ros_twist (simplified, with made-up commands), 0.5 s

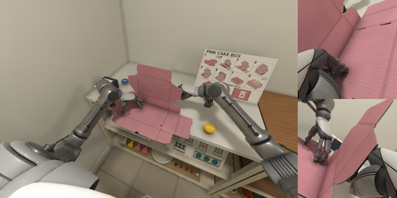R 652 96 953, 5 42 -91, 11 90 42, 0, tips 27 86 102, 31 118 131, 6 43 71, -11 40 63. L 532 336 876, 3 -1 -100, -75 66 -3, 104, tips 9 9 133, 25 -113 135, 6 -113 135, -11 -113 131. Base. Head 25 43. Camera 127 34 1434, 66 30 -69, 42 -91 0

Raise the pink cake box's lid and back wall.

right_twist: {linear: {x: 0.210, y: 0.021, z: 0.063}, angular: {x: 0.36, y: -0.07, z: -0.26}}
right_gripper: {position: 0.000}
right_thumb: {thumb_x: 0.000, thumb_y: 0.000, thumb_z: 0.000}
right_index: {index_x: 0.000, index_y: 0.001, index_z: 0.001}
right_middle: {middle_x: 0.000, middle_y: 0.000, middle_z: 0.000}
right_ring: {ring_x: 0.000, ring_y: 0.000, ring_z: 0.000}
left_twist: {linear: {x: 0.000, y: 0.000, z: 0.000}, angular: {x: 0.00, y: 0.00, z: 0.00}}
left_gripper: {position: 0.090}
left_thumb: {thumb_x: 0.000, thumb_y: 0.000, thumb_z: 0.000}
left_index: {index_x: 0.000, index_y: 0.000, index_z: 0.000}
left_middle: {middle_x: 0.000, middle_y: 0.000, middle_z: 0.000}
left_ring: {ring_x: 0.000, ring_y: 0.000, ring_z: 0.000}
cmd_vel: {linear: {x: 0.000, y: 0.000}, angular: {z: 0.000}}
head: {pan: 0.00, tilt: 0.00}
